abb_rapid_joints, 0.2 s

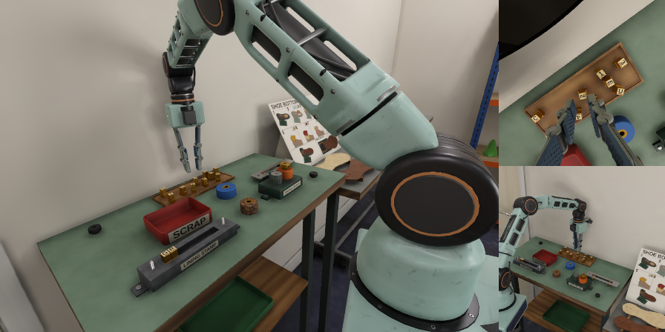R joints 4 44 -31 71 22 72 -1, 580 -225 80, -1 0 -100, -57 -82 0, 22. Torso joints 310. Base. Camera 92 330 343, 44 -82 -36, -89 -45 -5
MoveAbsJ [4.4,43.9,-31.2,71.0,22.0,71.7,-0.9], vmax, fine, tool0;
g_MoveTo 22.3;
Set_torso [310.4];
Set_base [0.0,0.0,0.0];

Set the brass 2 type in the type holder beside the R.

MoveAbsJ [5.0,45.1,-31.2,71.3,23.3,69.5,1.0], vmax, fine, tool0;
Set_base [-0.1,0.2,0.0];
